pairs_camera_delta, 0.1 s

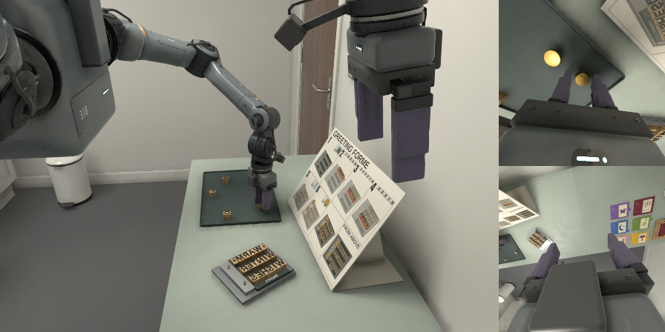R 147 -21 399, 17 88 44, 5 44 -90, 94. L 42 121 1228, 2 89 45, 55 36 -75, 38. Base. Camera 697, -2 -89 -45

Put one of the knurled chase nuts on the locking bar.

R: position x=+0 y=+0 z=+0 | L: position x=+0 y=+2 z=+1 rotation rx=+0.0 ry=-0.5 rz=-0.2 grip=-38 | base forward=+0 left=+0 turn_left=+0.0
